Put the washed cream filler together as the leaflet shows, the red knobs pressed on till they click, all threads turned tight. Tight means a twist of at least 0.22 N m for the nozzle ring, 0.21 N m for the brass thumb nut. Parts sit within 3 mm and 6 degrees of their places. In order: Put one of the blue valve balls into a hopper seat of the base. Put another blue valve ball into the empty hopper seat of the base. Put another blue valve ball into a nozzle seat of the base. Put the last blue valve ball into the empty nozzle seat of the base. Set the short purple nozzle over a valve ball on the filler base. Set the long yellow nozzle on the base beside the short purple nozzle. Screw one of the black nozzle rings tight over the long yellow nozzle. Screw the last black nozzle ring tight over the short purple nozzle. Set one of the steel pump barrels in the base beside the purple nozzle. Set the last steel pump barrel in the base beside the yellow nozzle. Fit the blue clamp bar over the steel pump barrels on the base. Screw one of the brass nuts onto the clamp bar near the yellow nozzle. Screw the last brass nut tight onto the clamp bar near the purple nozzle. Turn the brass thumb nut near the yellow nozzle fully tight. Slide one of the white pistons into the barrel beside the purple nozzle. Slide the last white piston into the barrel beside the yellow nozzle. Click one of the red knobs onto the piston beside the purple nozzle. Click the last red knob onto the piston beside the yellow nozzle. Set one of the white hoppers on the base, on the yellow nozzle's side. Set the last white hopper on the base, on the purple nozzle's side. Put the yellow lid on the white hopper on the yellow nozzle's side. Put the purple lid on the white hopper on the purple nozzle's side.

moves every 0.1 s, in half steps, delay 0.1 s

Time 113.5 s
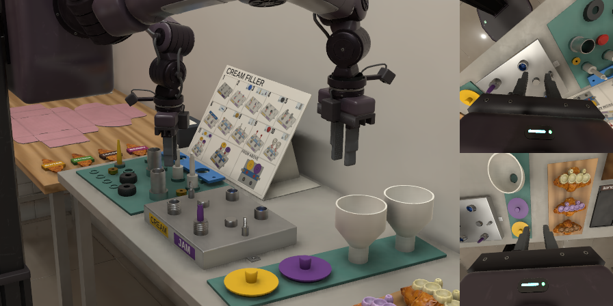C519 R552621581500600500551500414028e511527524 L462654672500600500512500599034e422552725

L453504589
L453502589
L453502589
L454502591e419486505
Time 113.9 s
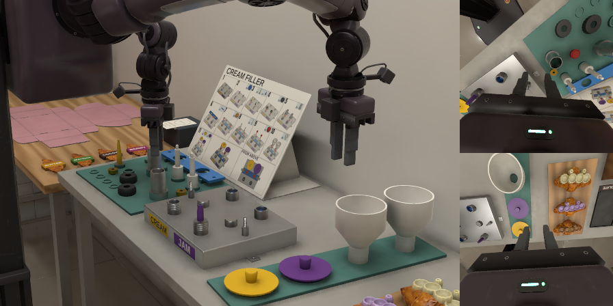C519 R552621581500600500551500414028e511527524 L452654692500600500512500599034e400550731

L453502589
L455502589
L451504590
L451502590
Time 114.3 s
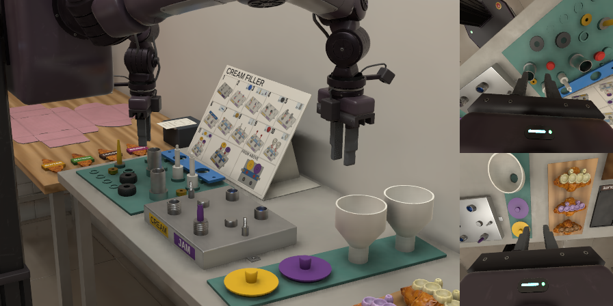C519 R552621581500600500551500414028e511528524 L442655713500600500512500599034e380548731

L453502589
L455502587
L455502587e478496494
L455502589
